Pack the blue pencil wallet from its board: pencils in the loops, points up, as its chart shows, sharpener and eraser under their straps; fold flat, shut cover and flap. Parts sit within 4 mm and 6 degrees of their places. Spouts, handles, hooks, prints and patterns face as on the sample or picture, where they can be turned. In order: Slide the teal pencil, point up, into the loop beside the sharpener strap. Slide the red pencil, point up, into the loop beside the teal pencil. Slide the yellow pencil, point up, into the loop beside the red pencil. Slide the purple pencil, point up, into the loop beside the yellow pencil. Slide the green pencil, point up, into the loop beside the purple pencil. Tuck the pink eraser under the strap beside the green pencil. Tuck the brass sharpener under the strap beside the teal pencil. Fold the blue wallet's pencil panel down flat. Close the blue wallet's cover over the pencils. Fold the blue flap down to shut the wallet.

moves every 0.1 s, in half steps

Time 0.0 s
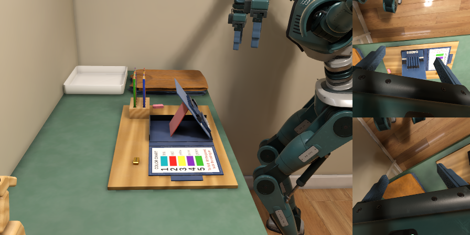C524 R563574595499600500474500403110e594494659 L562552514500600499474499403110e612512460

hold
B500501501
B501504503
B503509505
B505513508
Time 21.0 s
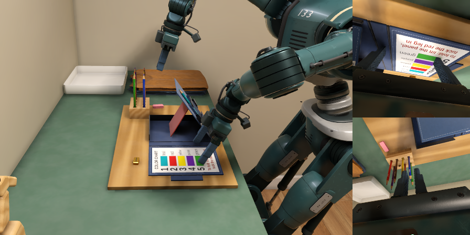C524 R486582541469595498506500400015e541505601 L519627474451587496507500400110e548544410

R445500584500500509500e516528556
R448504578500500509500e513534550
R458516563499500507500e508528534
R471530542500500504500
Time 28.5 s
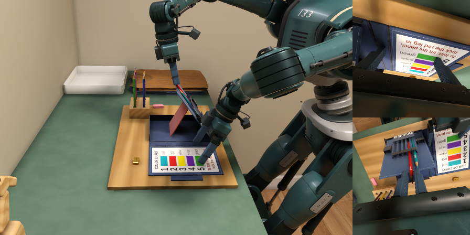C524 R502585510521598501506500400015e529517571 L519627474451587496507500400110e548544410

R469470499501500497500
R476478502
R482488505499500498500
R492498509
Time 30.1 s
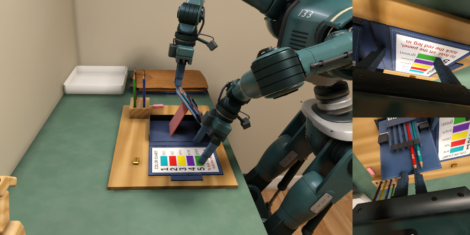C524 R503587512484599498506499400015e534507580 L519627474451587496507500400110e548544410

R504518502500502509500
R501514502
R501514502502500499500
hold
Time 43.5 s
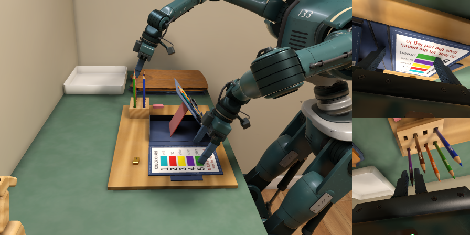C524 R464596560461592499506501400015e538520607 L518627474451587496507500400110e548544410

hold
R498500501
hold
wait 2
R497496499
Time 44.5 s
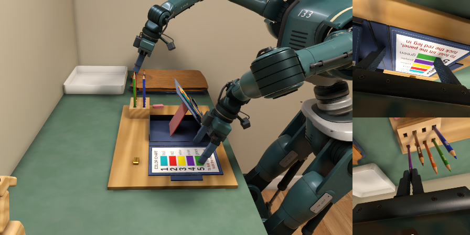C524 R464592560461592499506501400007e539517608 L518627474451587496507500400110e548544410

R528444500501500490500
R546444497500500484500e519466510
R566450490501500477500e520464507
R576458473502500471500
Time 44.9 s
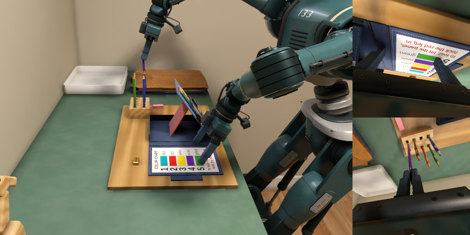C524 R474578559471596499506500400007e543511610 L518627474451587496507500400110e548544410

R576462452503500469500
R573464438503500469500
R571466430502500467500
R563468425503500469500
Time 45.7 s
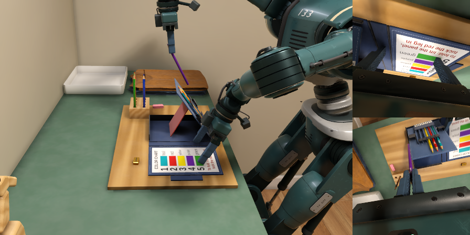C524 R498566529512599502505501400007e536505587 L518627474451587496507500400110e548544410

R480516429500500488500e475528420
R479516447501500493500e482526436
R484512468500500496500e491518459
R488508484e495510480
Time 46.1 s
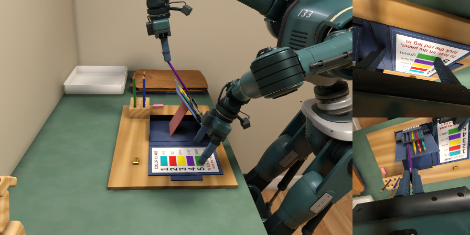C524 R494569517519598502506501400007e532510573 L518627474451587496507500400110e548544410

R494504494499500498500e499504494
hold
hold
hold
R496506500
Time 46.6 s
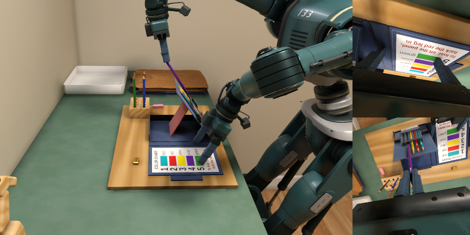C524 R494569516519598502506500400007e532511572 L518627474451587496507500400110e548544410

R496510500
R497516502
R498518504
R499518503
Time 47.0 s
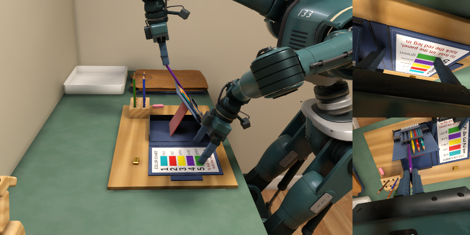C524 R493572517519598502506501400007e531512573 L518627474451587496507500400110e548544410

R505518501
R509518500
R510520501
R513522502
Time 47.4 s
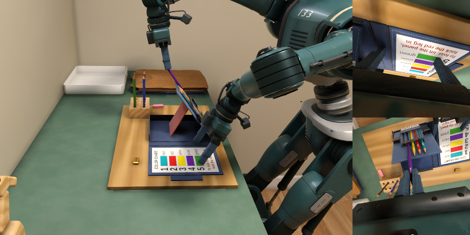C524 R495575517519598501505500400007e531513574 L518627474451587496507500400110e548544410

R515528503
R520534503
R522536502501500497500
R523534501
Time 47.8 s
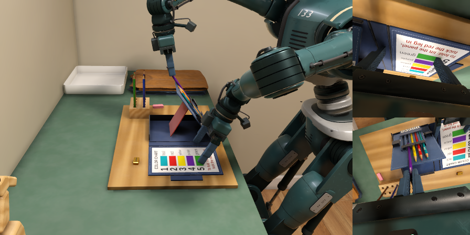C524 R499581517519598501505500400007e531514577 L518627474451587496507500400110e548544410

R522532502
R517526502
R510518501
R504510500
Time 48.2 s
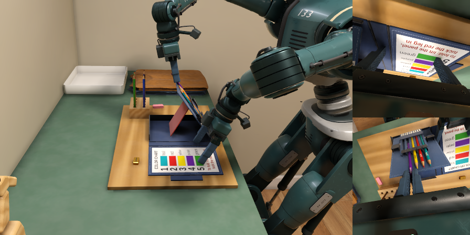C524 R502586517519598501505500400007e530515579 L518627474451587496507500400110e548544410

Re501496495
hold
hold
R500502500501498497510
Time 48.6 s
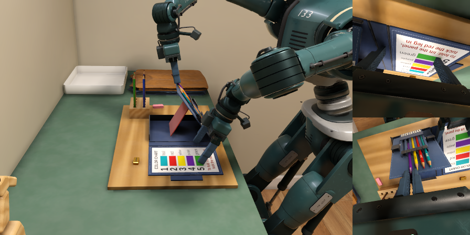C524 R503587517519598501505500400007e531515578 L518627474451587496507500400110e548544410

R500502500501498497508
hold
R497500499
R496498500
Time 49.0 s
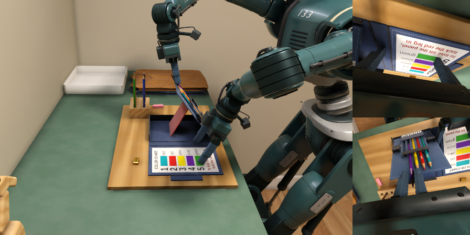C524 R503587518520598501506500400015e530515578 L518627474451587496507500400110e548544410

R487490498
R477478497499502498500
R471472498500500496500
R469472499
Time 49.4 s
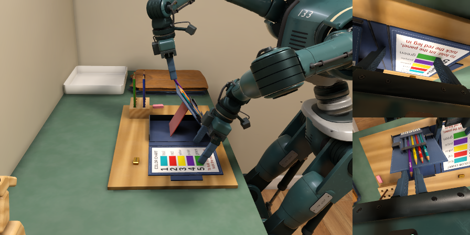C524 R499582517522598501506500400015e530515576 L518627474451587496507500400110e548544410

R476478502501500497500
R485486506
R494498510
R500504512
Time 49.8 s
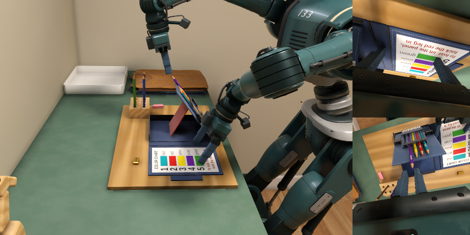C524 R496579519523597501506500400015e530515575 L518627474451587496507500400110e548544410

R505514509
R512520505
R515526503500500504500
R517530502500500512500
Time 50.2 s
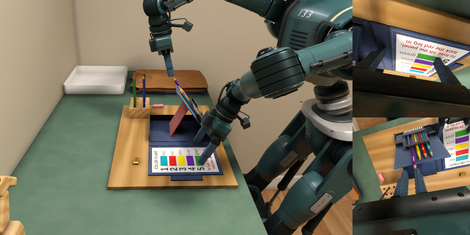C524 R498582520521598501506500400015e530515578 L518627474451587496507500400110e548544410

R514528501499500523500
R511526503500500532500e515468526
R508524502499500535500e518462520
R508524502499502535500e517468518
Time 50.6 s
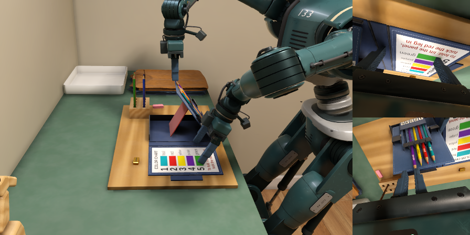C524 R501585520500600500506500400015e533509584 L518627474451587496507500400110e548544410

R510524501499500531500e514474508
R510522501499500523500
R506520503500500516500
R504518502500500509500
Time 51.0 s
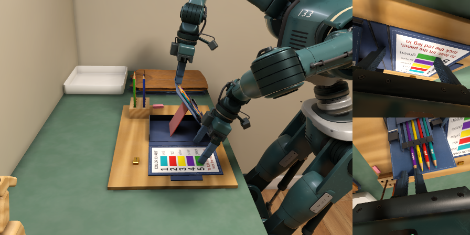C524 R503588520481598498506499400015e536504585 L518627474451587496507500400110e548544410

R501514502
R501514502
hold
hold
R504506502
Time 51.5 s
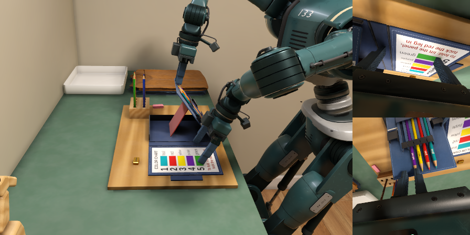C524 R503588520479598498506499400015e537503585 L518627474451587496507500400110e548544410

R505498504
R498484508502500499500
R480472514502500503500
R452476525499500507500
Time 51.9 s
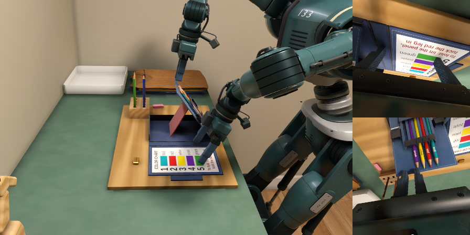C524 R503586521479598499506500400015e538502587 L518627474451587496507500400110e548544410

R428486536499500510500
R413494545500500512500
R405496547501500513500e496516518
R400500547499500514500e496516514
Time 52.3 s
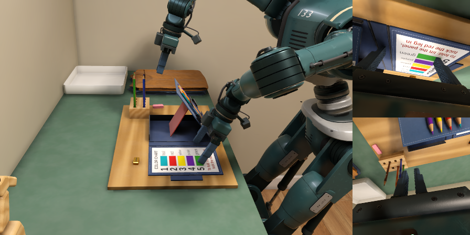C524 R487582530471596498506500400015e537505592 L518627474451587496507500400110e548544410

R406502544498500513500
R421512538499500510500
R441526529500500509500
R465540515
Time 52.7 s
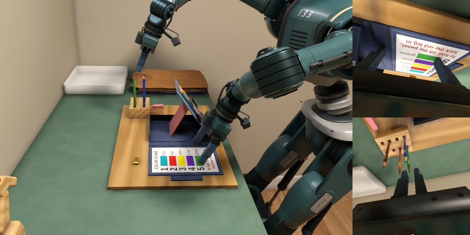C524 R468585540463593498506500400015e535510594 L518627474451587496507500400110e548544410

R485548506
R494546501e490536506
R497540499e491534508
R500528500
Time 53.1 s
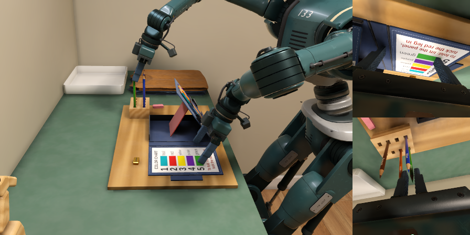C524 R466594541462592498506500400015e533517594 L518627474451587496507500400110e548544410

R499516498
hold
hold
hold
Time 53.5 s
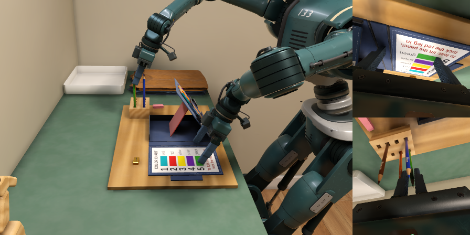C524 R466596541462592498506500400015e533518594 L518627474451587496507500400110e548544410

R500500500500500500485
hold
hold
hold
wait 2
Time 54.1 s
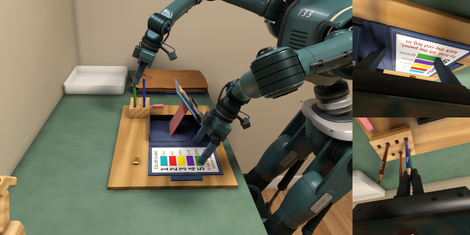C524 R466596541462592498506500400007e533518594 L518627474451587496507500400110e548544410

R497496499
R499488498
R499472498
R500456500
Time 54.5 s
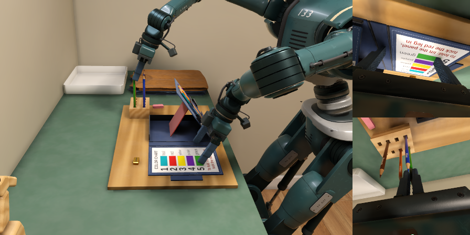C524 R466591541462592498506500400007e533517595 L518627474451587496507500400110e548544410

R500436500
R499420498
R499410498
R499402498e518460499
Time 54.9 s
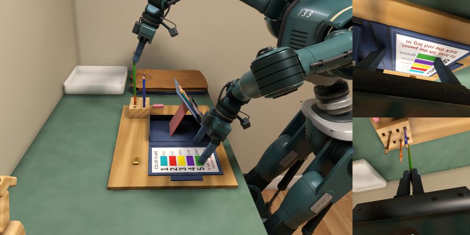C524 R466576540462592498506500400007e536510596 L518627474451587496507500400110e548544410

R499398498e520458495
R499398498e518462492
R508412493500500496500e514468488
R522434485500498488500
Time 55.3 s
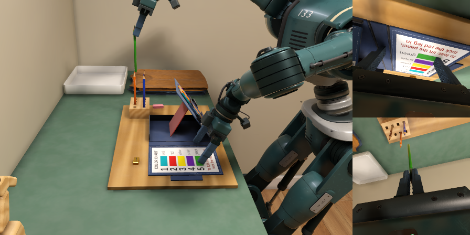C524 R468552539464593498506500400007e540502594 L518627474451587496507500400110e548544410

R539464476503498480500
R556492468502500471500
R568510461502500467500
R571518459503500464500
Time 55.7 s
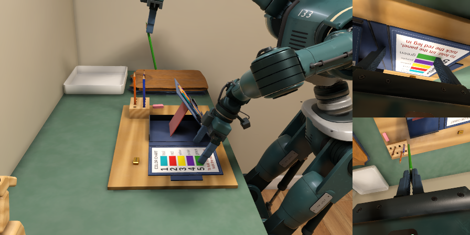C524 R481551532484599499507500400007e540500589 L518627474451587496507500400110e548544410

R570522458503500464500
R562526460502500467500
R547534466501500469500e486514471
R528542473501500474500
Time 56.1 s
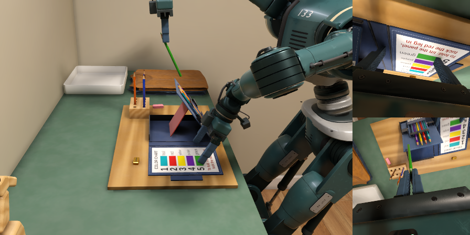C524 R493557524508600500506500400007e537502583 L518627474451587496507500400110e548544410

R512552477501500481500
R503556480501500486500
R497548486501500490500
R497534490501500493500
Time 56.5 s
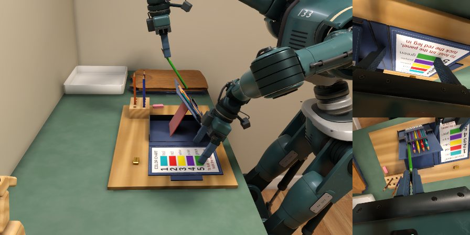C524 R494567521518598501507500400007e532509577 L518627474451587496507500400110e548544410

R497520495
hold
hold
hold
R497504499
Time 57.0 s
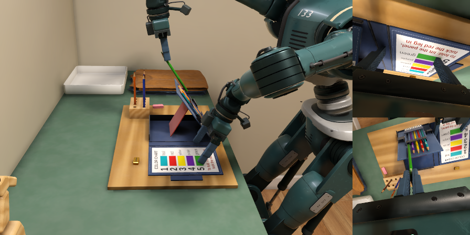C524 R494569520519598501507500400007e532511577 L518627474451587496507500400110e548544410

R496510500
R497516502
R497518502
R501518502502502499500
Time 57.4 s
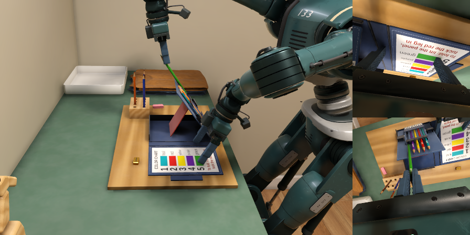C524 R494572521519598501506500400007e531512577 L518627474451587496507500400110e548544410

R505518501
R507518501
R510520501
R514522501
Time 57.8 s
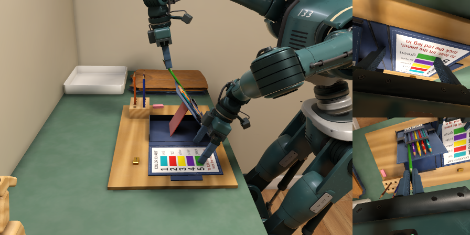C524 R496576521519598501505500400007e531513578 L518627474451587496507500400110e548544410

R517526502
R519532501e499504507
R522536502501498497500e499504507
R522536502
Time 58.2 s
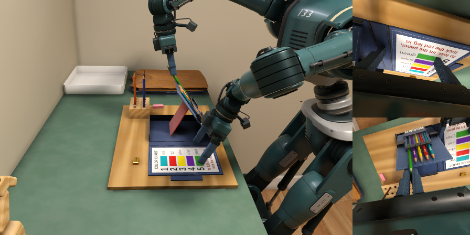C524 R500582521519598501506500400007e531514581 L518627474451587496507500400110e548544410

R522534502501500497500
R517526502
R510516501
R505510501
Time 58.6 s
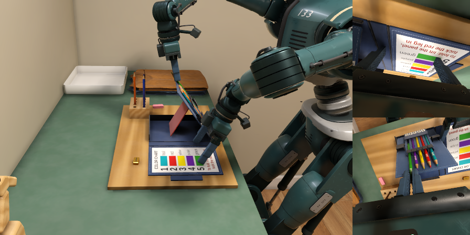C524 R503586521520598501506500400007e531515582 L518627474451587496507500400110e548544410

hold
hold
hold
R500502500502500499510
R497500499501500497508
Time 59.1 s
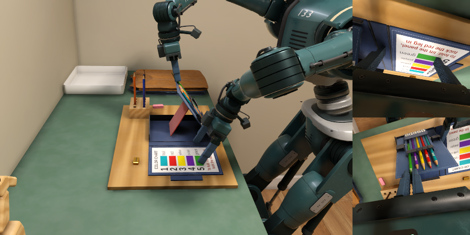C524 R503586521520598501506500400011e531515582 L518627474451587496507500400110e548544410

R488490500
R476478498501500497500
R470472496501500497500
R469470497500500496500
